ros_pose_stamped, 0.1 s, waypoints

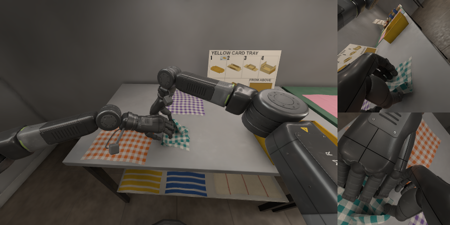R 534 46 884, 3 -37 -93, -5 93 -37, 35, tips 15 22 124, 21 71 125, 4 71 125, -13 70 122, -28 73 109. L 452 44 883, 22 -35 -91, -5 93 -37, 35, tips 15 -22 124, 21 -72 125, 4 -72 125, -13 -72 122, -28 -73 109. Base. Head 3 32. Camera 165 6 1274, 75 4 -66, 5 -100 -1
right_pose: {position: {x: 0.5337, y: 0.0459, z: 0.8842}, orientation: {x: -0.027, y: 0.981, z: -0.190, w: 0.009}}
right_gripper: {position: 0.0347}
right_thumb: {thumb_x: 0.0150, thumb_y: 0.0217, thumb_z: 0.1243}
right_index: {index_x: 0.0211, index_y: 0.0714, index_z: 0.1252}
right_middle: {middle_x: 0.0043, middle_y: 0.0714, middle_z: 0.1254}
right_ring: {ring_x: -0.0127, ring_y: 0.0703, ring_z: 0.1216}
right_little: {little_x: -0.0279, little_y: 0.0730, little_z: 0.1090}
left_pose: {position: {x: 0.4518, y: 0.0442, z: 0.8831}, orientation: {x: -0.048, y: 0.976, z: -0.184, w: 0.105}}
left_gripper: {position: 0.0347}
left_thumb: {thumb_x: 0.0148, thumb_y: -0.0219, thumb_z: 0.1243}
left_index: {index_x: 0.0210, index_y: -0.0715, index_z: 0.1253}
left_middle: {middle_x: 0.0038, middle_y: -0.0715, middle_z: 0.1253}
left_ring: {ring_x: -0.0129, ring_y: -0.0717, ring_z: 0.1217}
left_little: {little_x: -0.0276, little_y: -0.0725, little_z: 0.1090}
base: {forward: 0.0000, left: 0.0000, turn_left: 0.000}
head: {pan: 0.053, tilt: 0.559}

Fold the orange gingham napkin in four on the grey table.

right_pose: {position: {x: 0.5337, y: 0.0467, z: 0.8849}, orientation: {x: -0.027, y: 0.982, z: -0.185, w: 0.009}}
right_gripper: {position: 0.0340}
right_thumb: {thumb_x: 0.0149, thumb_y: 0.0209, thumb_z: 0.1244}
right_index: {index_x: 0.0211, index_y: 0.0714, index_z: 0.1251}
right_middle: {middle_x: 0.0043, middle_y: 0.0720, middle_z: 0.1252}
right_ring: {ring_x: -0.0127, ring_y: 0.0709, ring_z: 0.1216}
right_little: {little_x: -0.0279, little_y: 0.0732, little_z: 0.1090}
left_pose: {position: {x: 0.4518, y: 0.0454, z: 0.8841}, orientation: {x: -0.048, y: 0.977, z: -0.182, w: 0.105}}
left_gripper: {position: 0.0340}
left_thumb: {thumb_x: 0.0147, thumb_y: -0.0220, thumb_z: 0.1244}
left_index: {index_x: 0.0209, index_y: -0.0715, index_z: 0.1252}
left_middle: {middle_x: 0.0040, middle_y: -0.0713, middle_z: 0.1249}
left_ring: {ring_x: -0.0129, ring_y: -0.0718, ring_z: 0.1217}
left_little: {little_x: -0.0281, little_y: -0.0719, little_z: 0.1094}
head: {pan: 0.061, tilt: 0.560}
